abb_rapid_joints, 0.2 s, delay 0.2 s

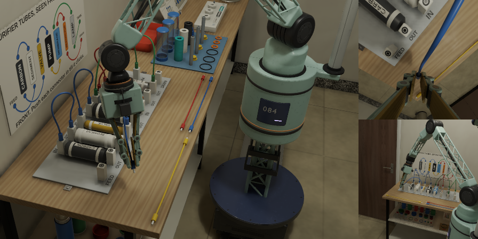R joints 37 43 98 28 40 88, 740 -414 112, 21 23 -95, -54 84 8, 13. Torso joints 155. Base. Camera 1765 -29 1075, -79 -18 -59, -26 96 5
MoveAbsJ [37.4,43.4,98.2,28.1,40.4,88.4], vmax, fine, tool0;
g_MoveTo 13.4;
Set_torso [155.0];
Set_base [0.0,0.0,0.0];

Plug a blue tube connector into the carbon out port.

MoveAbsJ [33.5,47.6,83.5,-2.1,60.7,113.0], vmax, fine, tool0;
g_MoveTo 0.0;
